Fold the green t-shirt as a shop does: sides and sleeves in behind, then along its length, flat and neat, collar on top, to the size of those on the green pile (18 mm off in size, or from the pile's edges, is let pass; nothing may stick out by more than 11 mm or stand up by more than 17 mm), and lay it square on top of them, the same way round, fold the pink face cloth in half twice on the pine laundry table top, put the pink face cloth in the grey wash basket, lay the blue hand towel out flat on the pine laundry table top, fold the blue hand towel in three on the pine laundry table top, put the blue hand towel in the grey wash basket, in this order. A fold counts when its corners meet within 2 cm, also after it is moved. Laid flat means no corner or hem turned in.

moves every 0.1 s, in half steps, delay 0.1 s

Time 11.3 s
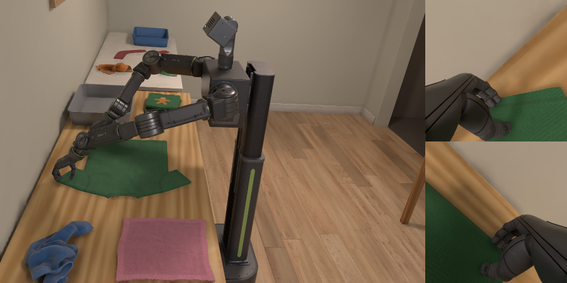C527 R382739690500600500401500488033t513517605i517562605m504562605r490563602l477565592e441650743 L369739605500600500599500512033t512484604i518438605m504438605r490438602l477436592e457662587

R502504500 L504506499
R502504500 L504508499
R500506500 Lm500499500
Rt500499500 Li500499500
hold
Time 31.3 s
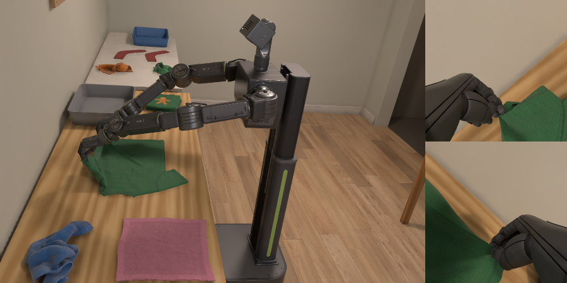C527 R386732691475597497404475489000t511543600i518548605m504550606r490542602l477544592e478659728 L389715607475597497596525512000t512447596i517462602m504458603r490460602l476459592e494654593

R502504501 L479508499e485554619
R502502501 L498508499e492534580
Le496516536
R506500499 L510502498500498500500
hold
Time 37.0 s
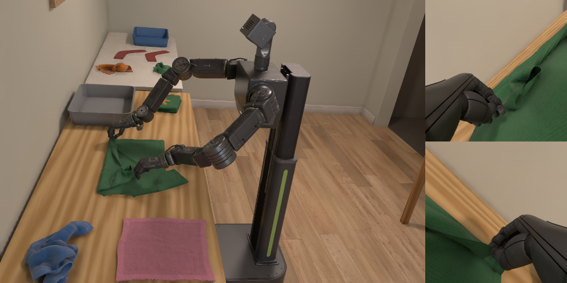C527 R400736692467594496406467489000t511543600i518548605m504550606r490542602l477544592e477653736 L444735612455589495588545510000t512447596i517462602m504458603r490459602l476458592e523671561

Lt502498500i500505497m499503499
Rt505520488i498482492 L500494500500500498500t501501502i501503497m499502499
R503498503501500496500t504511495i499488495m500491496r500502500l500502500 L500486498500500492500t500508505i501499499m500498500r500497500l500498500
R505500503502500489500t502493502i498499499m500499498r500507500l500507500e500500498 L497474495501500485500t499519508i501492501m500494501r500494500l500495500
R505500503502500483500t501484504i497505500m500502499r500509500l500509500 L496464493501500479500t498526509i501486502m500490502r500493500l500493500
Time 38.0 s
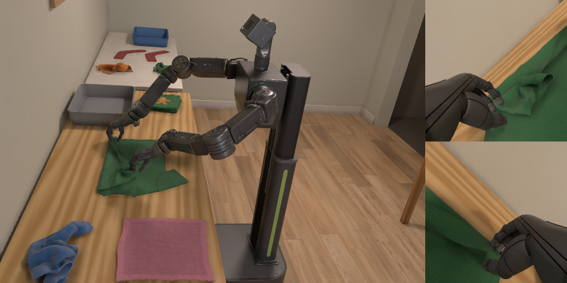C527 R401736693487599499402486488021t513522605i517555605m503555605r490555602l476556592e477650734 L442724610477597497597524511015t510474606i521447603m502447605r490447602l477446592e521661559

R504498501502500481500t500495500i500506500m500507500r500507500l500508500 L496460493503500477500t501507499i498493501m501494500r500493500l500493500
R506498501501500485500 L499470494502500483500t501505499m500495500r500494500l500494500
R504500501500500492500i500504500 L500482498
R504498501501500496500t500498500m500501500 Li499498500l500498500
L502496500500500498500
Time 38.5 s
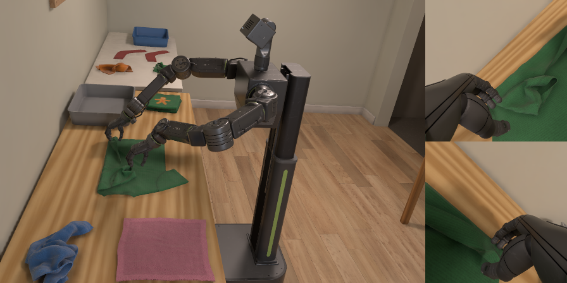C527 R401736693498600500401498488033t513517605i518562605m503563605r490563602l476564592e477650731 L442717608491600499599510511030t511482605i519440605m503440605r490439602l476437592e520653558

Lt501500500i499500501
L502500501
hold
hold
R500496502501500494500 L480500513502498489500t500501500i500499500m500499501l500499500
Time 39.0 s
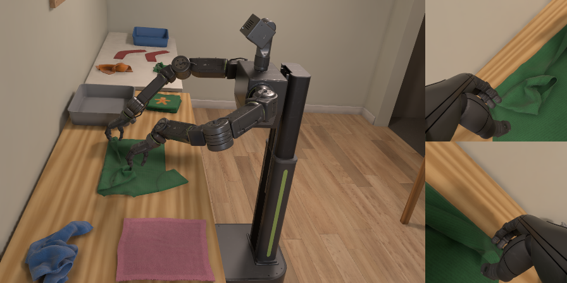C527 R401736692499600500401499488034t513516605i518563605m503563605r490563602l476565592e477650731 L442717608491600499599509511030t512482605i518439606m503439605r490439602l477437592e519653559

R500494500501500487500t500499500i500501500m500501500r500501500l501501500e501522496 L459500526503498479500t500502500i500498500m500498501r500498500l500498500
R498494499502500481500 L440502541503500470500t500507500i500493500m500493500r500493500l500493500
R496494499501500479500t500498500i500502500m500502500r500502500l500502500 L433506545504500466500t500501500i500499500m500499500r500499500l500499500
R498494499503500479500t500498500 L433514547504500466500t500505500i500495500m500495500r500495500l500495500
R500494498501500479500t500497500i500502500m500502500r500502500l500502500 L436520544505500468500t500501500i500499500m500499500r500499500l501499500
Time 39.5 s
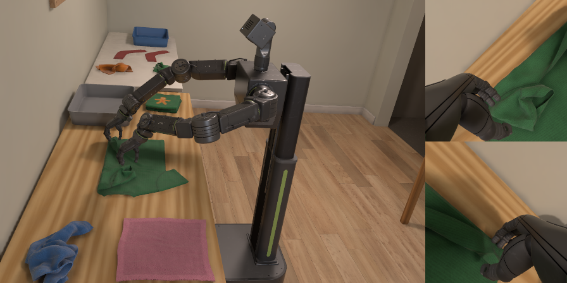C527 R400735692511599501401511488037t513515605i518564605m503564605r490564602l477566592e477653730 L431719615511599501599489512038t512486605i518435606m503435606r490435602l476433592e509652568

R503496497502500483500i500502500m500502500r500503500l500502500 L449526535503500477500t500507500i500493500m500493500r500493500l501493500e443516590
R506498499502500489500t500498500i500502500m500502500l500503500 L461532526503500485500t501510500i500491500m500491500r500491500l500492499
R508498500t500497500i500503500m500503500r500503500l500503500 L473540515l500493499
R511500502 L483548508
R511502502500500500500t500496500i500504500m500504500r500503500l500503500 L492552502
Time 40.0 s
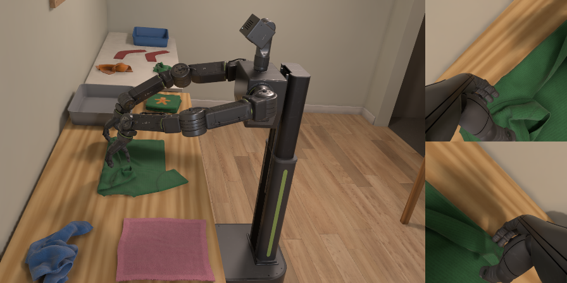C527 R401735692520598502403521488043t512511605i518567605m503567605r490568602l477570592e477657724 L422726621526596503596474511058t513496605i518425606m503425606r490425602l477423591e497655586

R511502502r500503500 L496550501
R511502502 L500534500
hold
L502502501
hold
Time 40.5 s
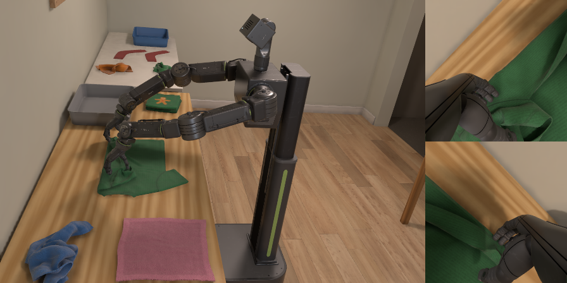C527 R402736692521598502403521488050t512508605i518570605m503571605r490571602l477572592e477657726 L420734621525597503596474511060t513497605i518425606m503425606r490424602l477423591e496661590

hold
R508496500 L511498502
R515496501 L519500502
R519496502 L525500502
R523496503 L527498502
R524498505 L530498503
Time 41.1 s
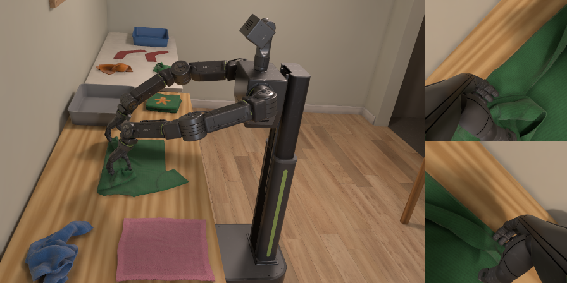C527 R404735692520598502403521489050t512508605i518570605m503571605r490571602l477572592e477655728 L423735622525597503596475511060t513497605i518425606m503425606r490424602l477423591e497661588

R526496504e501494522 L532500505500500498500e505492485
R530498503e499496523 L534500504
R531498503e502496526 L536500504
R534498504e503498528 L540500503
R538498505 L542500504
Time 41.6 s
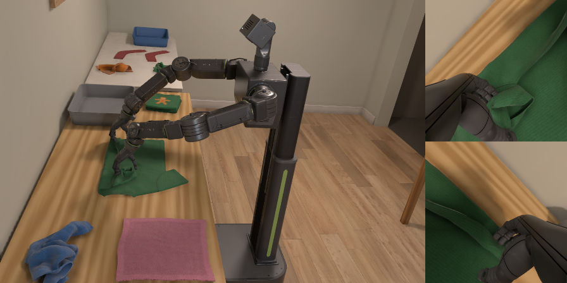C527 R409735693520598502403521489050t512508605i518571605m503571605r490571602l477572592e477652734 L430735622526597503596474512060t513497605i518425606m503425606r490424602l477423591e499659583

R540498505 L544500504
R540498505 L544500504
R540500505 L544500502
R538500505 L544498504
R536500504e506504523 L544498502
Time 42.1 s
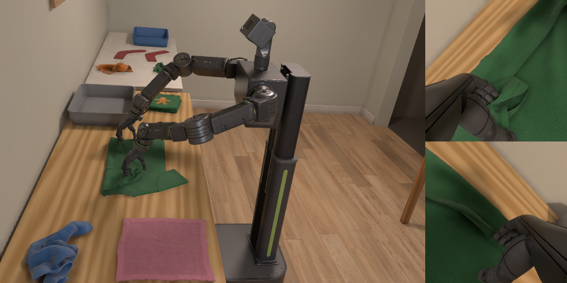C527 R418735694520598502403520489050t512508605i518571605m503571605r490571602l477572592e478649741 L439735623526597503596474512060t513497605i518425606m503425606r490424602l477423591e503658577

R534500504e506510523 L540498503
R530500503 L535498502
R528500504 L533500502
R525500502 L531500501
R523500503 L529500501
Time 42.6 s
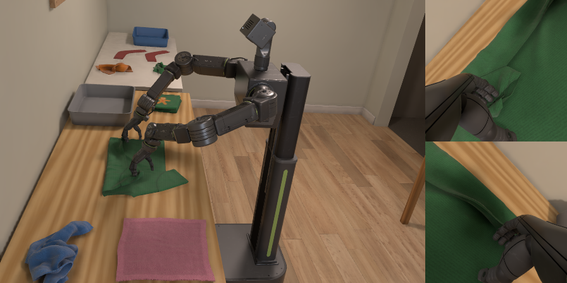C527 R424736694520598502403520489050t512508605i518571605m503571605r490571602l477572592e479648746 L448735624526597503596474512060t513497605i518425606m503425606r490424602l477423591e506658573

R521500503 L527498502
R517500502 L523498503
R511498502 L517498502
R506498501
hold
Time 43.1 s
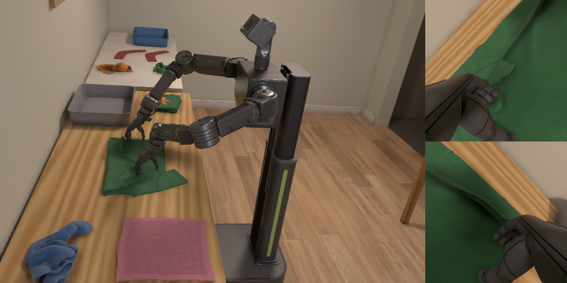C527 R428736695520598502403521488050t512508605i518571605m503571605r490571602l477572592e480648748 L452735624526597503596474511060t513497605i518425606m503425606r490424602l477423591e508658570

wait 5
R500500500
hold
hold
hold
R500482502 L502486500
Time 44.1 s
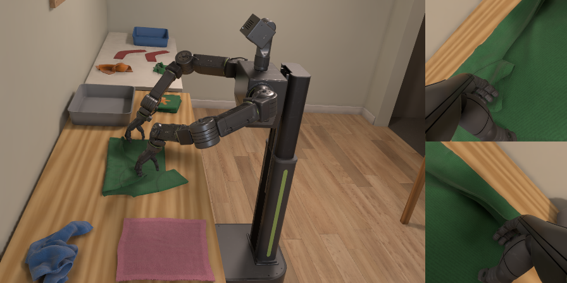C527 R427736695521598502403521489050t512508605i518571605m503571605r490571602l477572592e480648748 L452735624526597503596474512060t513497605i518425606m503425606r490424602l477423591e508658570

R498468500 L500472498
R496458501 L499462494e501476494
R494458499 L498460492
R489466498 L496466491
R485478497 L489472488
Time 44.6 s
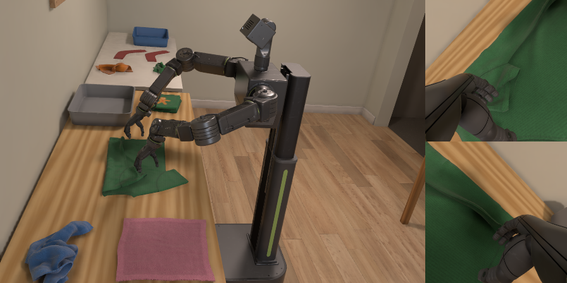C527 R426729695520598502403521489050t512508605i518571605m503571605r490571602l477572592e480645749 L452729623526597503596474512060t513497605i518425606m503425606r490424602l477423591e509654569

R476490495 L479480482500500502500
R468496495 L469484474
R461500493 L457488467
R459502491500500500500 L448490461500500500500
R467502491 L443492460
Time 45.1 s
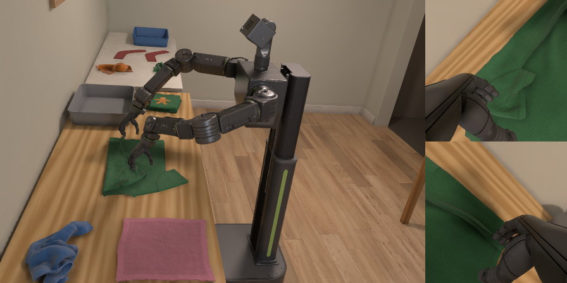C527 R419727694521598502403521488050t512508605i518571605m503571605r490571602l477572592e479645746 L445725617525597503596474511060t513497605i518425606m503425606r490424602l477423591e509652568

R480504492 L444496462
R495510495 L444504464
R508516498 L447510467e480508527
R516522500 L455514474
R521526501 L464516480
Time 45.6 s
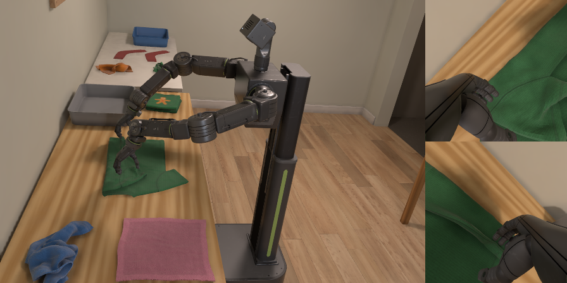C527 R416730692521598503403521488050t512508605i518571605m503571605r490571602l477572592e478648742 L432726609526596504596474511060t513497605i518425606m503425606r490424602l477423591e506654572

R523526503 L478516487
R526522504 L489516490
R530518503 L497514495
R530516503 L500512498
R521510503 L502508500
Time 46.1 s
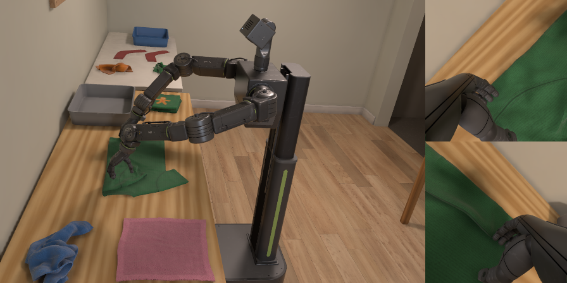C527 R421735693521598503403521488050t512508605i518571605m503571605r490571602l477572592e479650744 L427730606526597503596474511060t513497605i518425606m503425606r490424602l477423591e503656576

hold
R504500501
hold
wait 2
R506476499
R507456496
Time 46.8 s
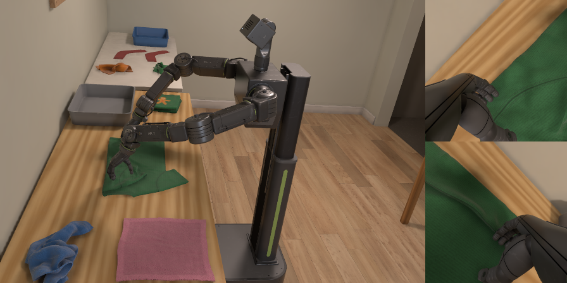C527 R423736693521598502403521488050t512508605i518571605m503571605r490571602l477572592e479650745 L427731606525597503596474511060t513497605i518425606m503425606r490424602l477423591e503657576

R506450490
R506462484
R505474468
R503482450e488492460
R501488426
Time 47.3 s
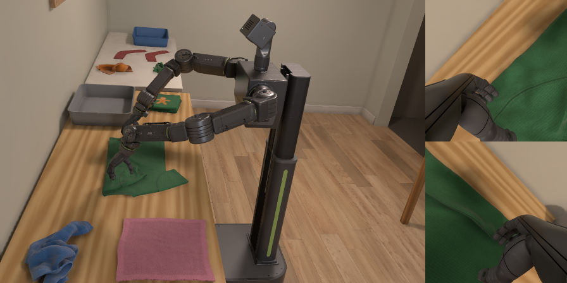C527 R424728689521598502403521489050t512508605i518571605m503571605r490571602l477572592e479645745 L427730606525597503596474511060t513497605i518425606m503425606r490424602l477423591e503657576

R500490405
R500492389
R499492381
R496494388
R495496400
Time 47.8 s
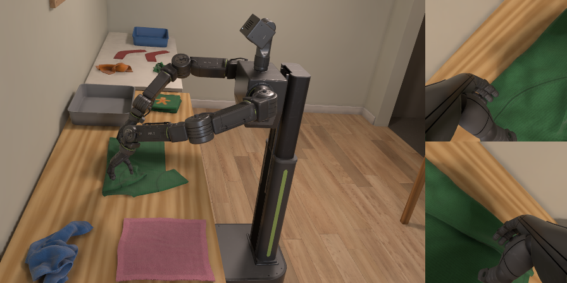C527 R423726666521598503403521489050t512508605i518571605m503571605r490571602l477572592e476646727 L427731606525597503596474511060t513497605i518425606m503425606r490424602l477423591e503657576

R494500423
R494506440
R492520457
R492530467
R494526483
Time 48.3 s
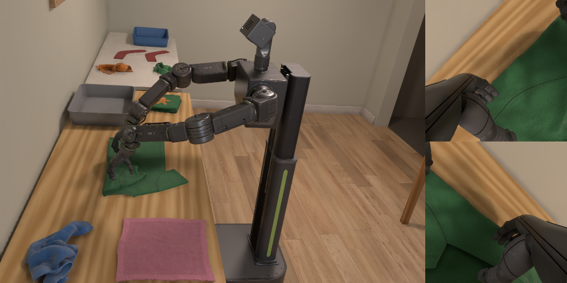C527 R421728650521598503403522489050t512508605i518571605m503571605r490571602l477572592e478652709 L427731606525597503596474511060t513497605i518425606m503425606r490424602l477423591e503657576

hold
hold
R503498503
hold
R503500503 L502500501
R503506503 L502506501
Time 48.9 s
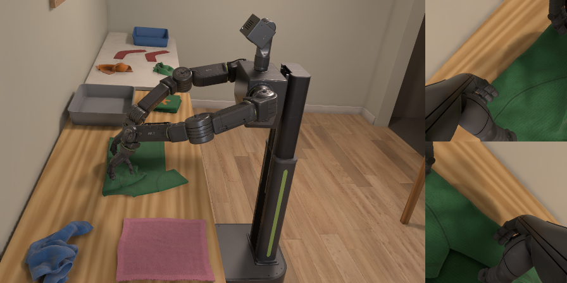C527 R420731648521598503403521488050t512508605i518571605m503571605r490571602l477572592e480656705 L427730606525597503596474511060t513497605i518425606m503425606r490424602l477423591e503657576

R503514503e505524497 L505514503
R503518503e507530494 L505518503
R503520503e509530494 L504518501
R501516504e508524492 L502514500
R499512502e509522487 L498510500
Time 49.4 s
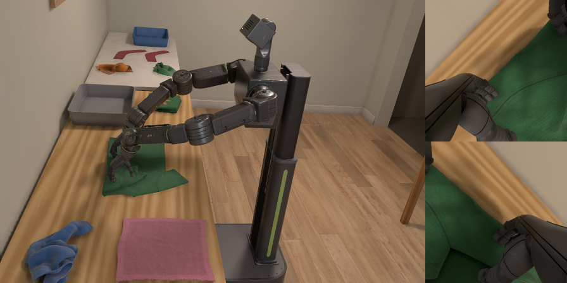C527 R420734648521598503403521488050t512508605i518571605m503571605r490571602l477572592e480660705 L428734606526597503596474512060t513497605i518425606m503425606r490424602l477423591e503658576

R492504500e511522479 L487506499
R485500499e515522470 L477502497
R482498500e518520463 L470500495
R484500502e519518460 L470498495
R486500501e523516458 L476496495
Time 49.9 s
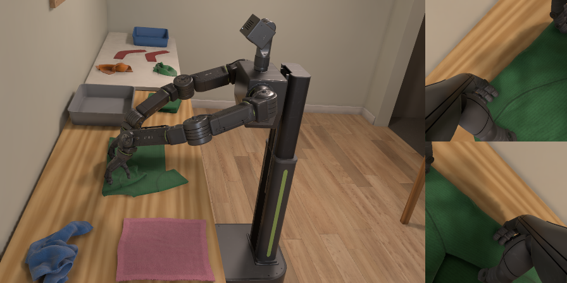C527 R417736648521598503403521488050t512508605i518571605m503571605r490571602l477572592e482664700 L424736605526597503596474511060t513497605i518425606m503425606r490424602l477423591e501660580

R490498500e526512453 L481496498
R492498502e534510436 L485498497
Re543508428 L487498499
R501496504 L491498498
hold
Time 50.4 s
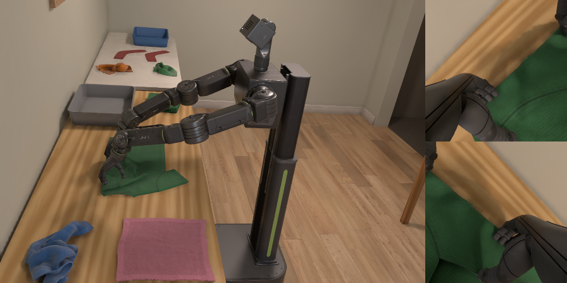C527 R413736647521598502403521488050t512508605i518571605m503571605r490571602l477572592e488667688 L419735604526597503596474511060t513497605i518425606m503425606r490424602l477423591e499662585

hold
R506496507 L503498503
hold
hold
hold
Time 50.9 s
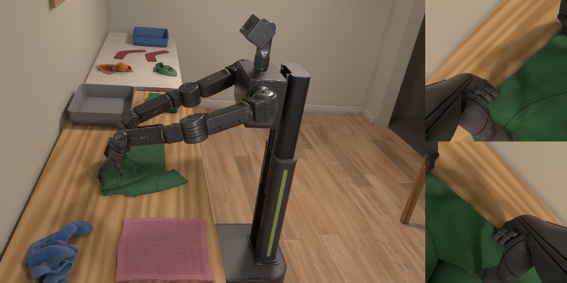C527 R413736648521598503403521488050t512508605i518571605m503571605r490571602l477572592e490667686 L418735604526597503596474511060t513497605i518425606m503425606r490424602l477423591e498662586

hold
hold
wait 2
R503482503e471488550 L505482503
R505468505e453480581 L505470505
R513462511e453476589 L508462508
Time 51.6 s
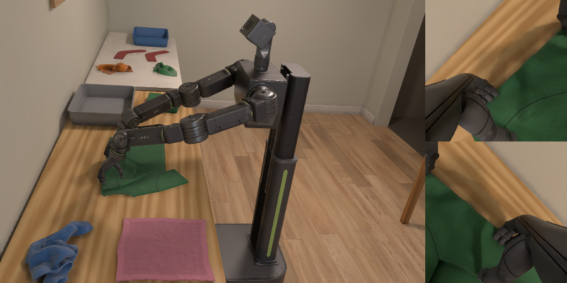C527 R413736647521598502403521488050t512508605i518571605m503571605r490571602l477572592e489667687 L418735604525597503596474511060t513497605i518425606m503425606r490424602l477423591e499662586

R520462514498500500500e467482576 L515462513
R526466514e477490569 L532468521
R532474515 L548476530
R536486514 L553488533500500498500
R536498512 L550500529
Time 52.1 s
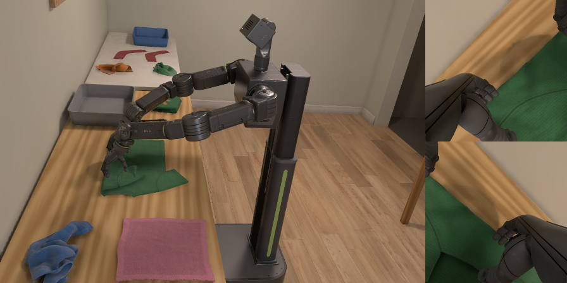C527 R417729649520598502403520489050t512508605i518571605m503571605r490571602l477572592e480662707 L423728607525597503596475512060t513497605i518425606m503425606r490424602l477423591e501656580

R531512511 L540512523
R525518510 L533518517
R516516508 L521514511
R509506504
hold
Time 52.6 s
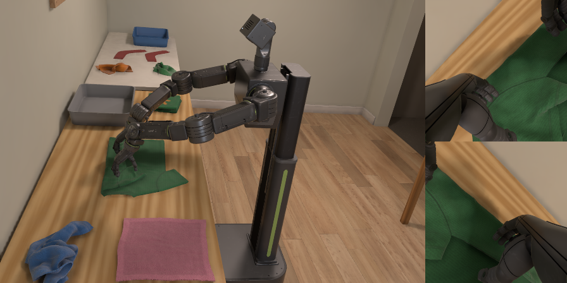C527 R422731651520598502403520488050t512508605i518571605m503571605r490571602l477572592e479663714 L431730612526597503596474512060t513497605i518425606m503425606r490424602l477423591e504656575

hold
R502498501
L502500501
L502506501
L502512500e496502507
L502518500
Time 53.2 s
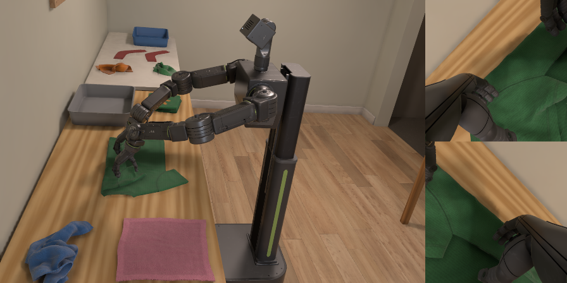C527 R423731651520598502403521488050t512508605i518571605m503571605r490571602l477572592e479663714 L431731612526596503596474511060t513497605i518425606m503425606r490424602l477423591e504656575

L501520498
L501520498500500502500
L501516496
L497510495
L490504492
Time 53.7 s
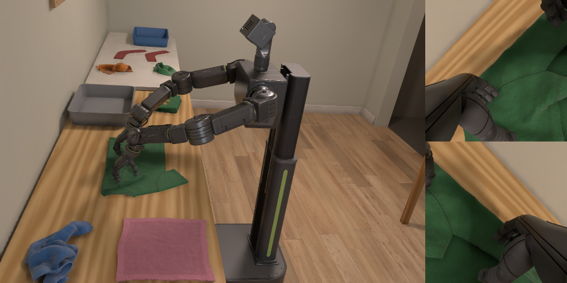C527 R423731651520598502403521488050t512508605i518571605m503571605r490571602l477572592e479663714 L431736611526597503596474511060t513497605i518425606m503425606r490424602l477423591e503658576

L484502492
L479500491
L479498491
L484498492t500496500i500502500m500502500r500504500l500504501
L488498493t500488500i500506500m501504499r500505500l500505501
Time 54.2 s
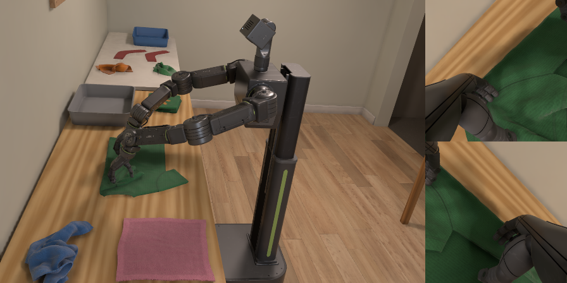C527 R423731651520598502403521488050t512508605i518571605m503571605r490571602l477572592e479663714 L427736608526597503596474511060t513497605i518425606m503425606r490424602l477423591e502660579

L490498494t500481499i499510500m501506499
L493498496t500486499r500505500l500504500
Li500507499m500507500r500508500l500507500
Li500506499m500508500r500511500l500511500
Lt500500499m500507500r500510500l500509500
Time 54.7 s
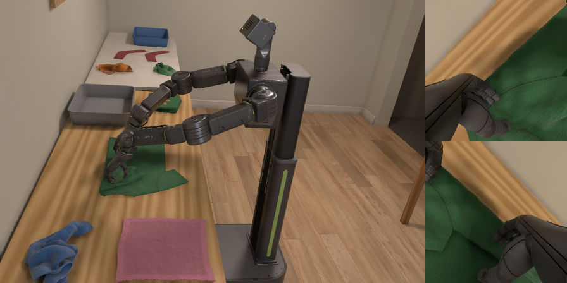C527 R423731651520598502403521488050t512508605i518571605m503571605r490571602l477572592e479663714 L425736607526597503596474511033t513480604i517436605m504433605r490434602l477433592e501660580

Lt499508500i500497500m500499500r500498500l500497500
Lt499513501i500490501m500491501r500489500l500488500
Lt500516501i500486501m500487501r500488500l500485499
Lt500511500i500490500r500489499
Ll500496499
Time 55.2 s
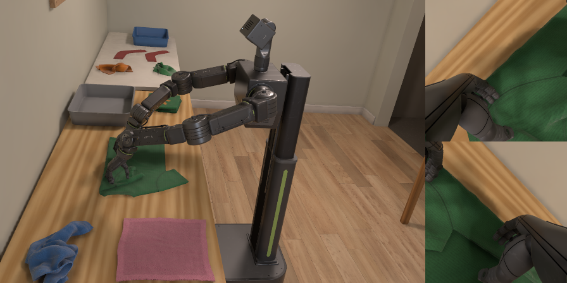C527 R423731651520598502403521488050t512508605i518571605m503571605r490571602l477572592e479663714 L425736607526597503596474511053t512493605i517427606m504428606r490429603l477425592e501660580

Lr500496500
hold
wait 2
R503492503t500501500i500499500r500499500l500499500 L505492503t500497500i500503500m500503499r500502500l500503501
R503486505500500502500t500502500i500498500m500498500r500498500l500498500 L505484503t500493500m500501499r500506500l500506501
R506480507t501506500i500496500 L505478503499500502500t501481499i500509500m500505499r500506500
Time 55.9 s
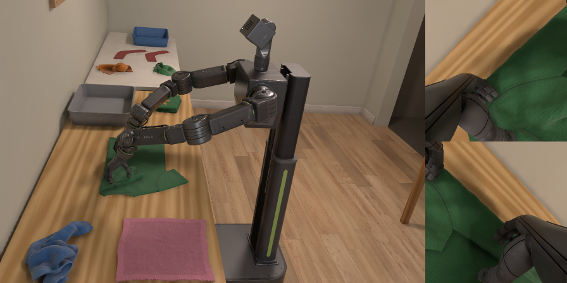C527 R423730651520598502403521488049t512509605i518570605m503571605r490571602l477572592e479663714 L425736607525597503596474511057t512495604i517426605m504426605r490425602l477424592e501660580

R507480511t500502500i500498500r500498500 L507476503t500496500i500504500m500504500r500503500
R510480514499500502500t500505500i500497500m500498500r500498500l500499500 L509476504499500504500t500497500i500505500m500505500r500505500l500503500
R510478518t501512498i500493499m500496499r500497500l500498500 L512474505t500500501i500505500m500505500r500505500l500504500
R511478522499500502500t500501500i500499500m500499500 L514474507499500504500t500497500m500505500r500505500
R515480527501500504500t500506499i500496500m500497500r500498500l500498500 L516474506499500504500i500505500m500504500r500505500l500503500
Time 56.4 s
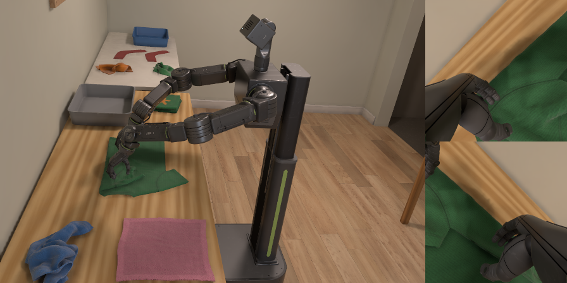C527 R424726654519598502402519488035t513518604i518564605m503567605r490567602l477569592e478660719 L426731608523597503597477512040t513486605i517434605m504433605r490433602l477432592e503657577

R518482533499500504500t499495501i500502501 L523474509499500506500m500504501l500503500e510480481
R524482542499500504500t500498500i500499500r500498500l500498500 L531472509499500506500t500492499i500505499m500501500
R534484558499500504500m500498500 L551472515500502508500t500500501i501500500m500501500l500500499
R548484573499500506500i500499500m500498500r500497500l500498500 L570470518498500509500t500501500i500499500m500501500l500501500
R560486587500500508500t500504500i500498500m500499500l500498500 L594472523498500511500
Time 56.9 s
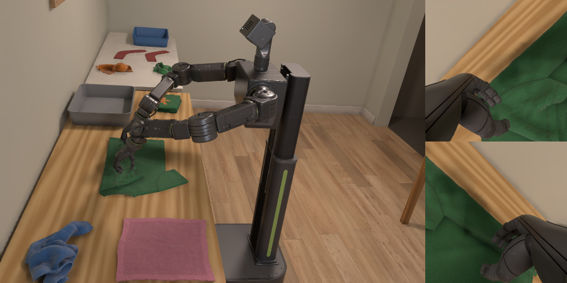C527 R429722663515599501402515488036t513515604i518563605m503564605r490565602l477567592e477657731 L433725610518598502598482511031t513481605i518439605m504437605r490437602l477435592e506653571

R566486595500500508500t500501500i500499500m500499500 L609474528499500513500
R568490595500500508500t500505500i500497500m500499500 L616478530499500513500e552490451
R564492590500500508500t500499500i500500501 L616482528500500510500e545494463
R557498575499500506500i500501500 L605490526500500508500
R550504562499500506500i500501500 L596500524499500506500
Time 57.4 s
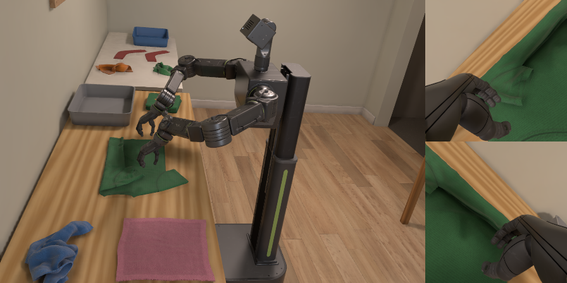C527 R443720683507600501401507488031t513518604i518562606m503562605r490563602l476565592e483655754 L456720615508600501599492512033t513483604i517438605m504437605r490437602l477436592e518650560

R541512550499500504500 L585510521499500504500
R535516543499500504500 L579516520499500504500
R531522536499500504500 L572522518499500504500
R528526530501500504500 L566524517499502504500
R524528525501500504500 L559526515e508520498
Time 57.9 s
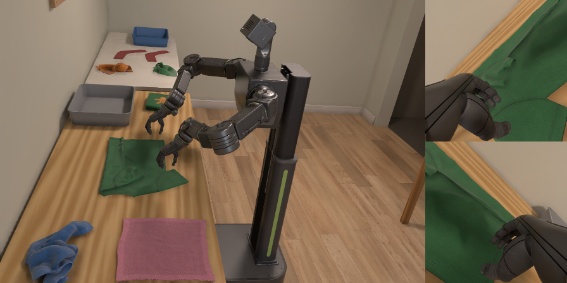C527 R451723693503600500401503488033t513517604i518562605m503562605r490563602l476565592e490656767 L474723620503600500599497512033t513483604i517438605m504438605r490437602l477436592e524654556

R521526520501500504500 L555528514500500502500e504518501
R520526516499500504500 L550530513501500504500
R518526514 L546528512
R513518509 L530518507
L515508503
